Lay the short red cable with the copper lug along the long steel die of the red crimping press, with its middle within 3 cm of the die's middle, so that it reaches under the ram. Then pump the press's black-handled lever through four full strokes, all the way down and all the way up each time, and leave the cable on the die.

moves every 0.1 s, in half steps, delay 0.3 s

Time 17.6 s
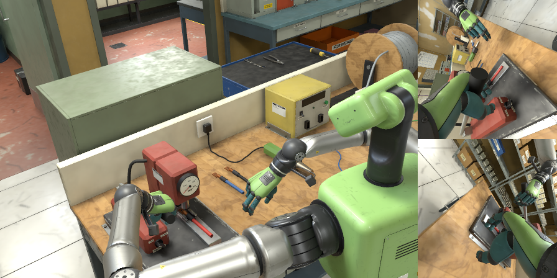C531 R521728519480594527420500440060t515509624i524584625m506584625r490540566l478539560e630681546 L447719494477593530419499442022t515472625i521435625m504434625r488434622l472432609e449666386

L484446520497500497500
L500498500500500500500
L512542482505500504500
L520578470508500506500
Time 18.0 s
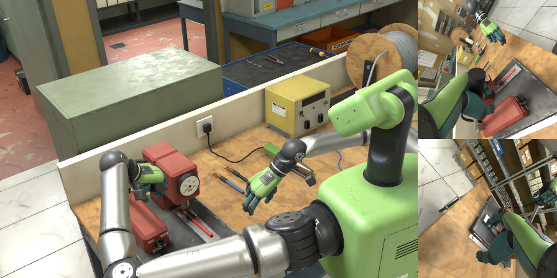C531 R521728519480594527420500440060t515509624i524584625m506584625r490540566l478539560e630681546 L443698500482595526418500442022t515472624i521435625m504434625r488434622l472432609e445670398

L521596468509500508500
L517606473511500506500
L515610479511502506500
L508614484511502506500
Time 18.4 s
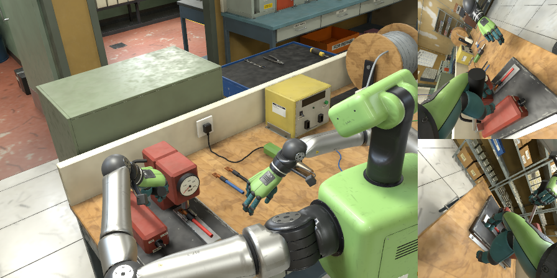C531 R521727519480594527420500440060t515509624i524584625m506584625r490540566l478539560e630681546 L444703498481594527419500442022t515472624i521435625m504434625r488434622l472432609e447669392

L504614488511500506500
L499596494508500506500
L496566499506502505500
L494514501502502501500
